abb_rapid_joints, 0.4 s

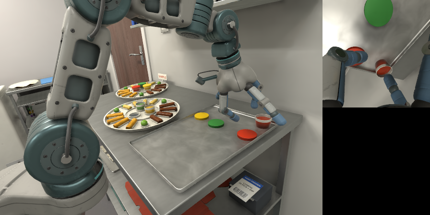R joints 43 -40 20 93 6 48 6, 664 -168 71, 32 -9 -94, 91 -23 33, 52, tips 0 -36 158, 124 0 139, 0 36 158, -124 0 138. Torso joints 469. Base. Camera 187 -472 320, 48 80 -37, 82 -56 -14
MoveAbsJ [43.5,-40.4,20.0,92.6,6.4,48.2,5.8], vmax, fine, tool0;
g_MoveTo 52.2;
Set_thumb [0.0,-35.5,157.6];
Set_index [123.6,0.0,138.6];
Set_middle [0.0,35.7,157.9];
Set_ring [-124.0,0.0,138.0];
Set_torso [468.7];
Set_base [0.0,0.0,0.0];

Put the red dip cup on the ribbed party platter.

MoveAbsJ [40.4,-33.3,30.0,79.5,5.5,49.8,3.1], vmax, fine, tool0;
g_MoveTo 52.0;
Set_thumb [0.0,-35.3,157.6];
Set_index [123.3,0.0,139.0];
Set_middle [0.0,35.2,157.9];
Set_ring [-123.3,0.0,138.4];
Set_base [0.1,0.0,0.0];
